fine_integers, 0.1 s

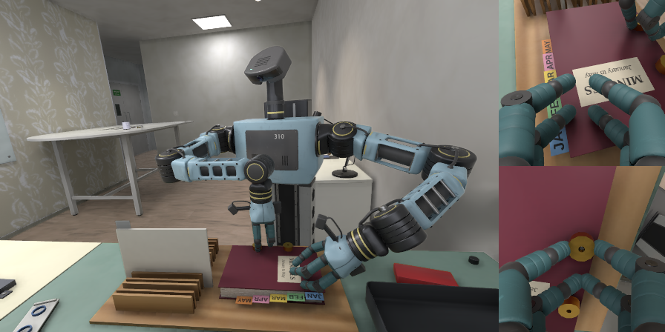R 351 56 59, 0 0 -100, -88 -48 0, 18, tips 18 -17 130, 19 17 131, -19 4 126, -19 -5 126. L 445 188 71, 6 -79 -62, -100 -7 0, 12, tips 18 14 131, 19 -14 131, -19 -14 131, -19 14 131. Base. Camera 896 298 438, -87 -43 -24, -43 90 -6
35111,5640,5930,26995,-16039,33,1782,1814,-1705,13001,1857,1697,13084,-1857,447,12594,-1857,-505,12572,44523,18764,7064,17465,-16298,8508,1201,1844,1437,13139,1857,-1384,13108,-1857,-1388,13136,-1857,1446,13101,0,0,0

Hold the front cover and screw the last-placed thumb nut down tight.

36413,5842,6022,19443,-24629,22,302,1840,1201,11342,1857,-2597,9841,-1857,-2326,10319,-1857,2214,10466,44515,18656,6784,17463,-16282,8440,1168,1844,1453,13066,1857,-1430,13115,-1857,-1705,13296,-1857,1827,13223,-4,-6,0
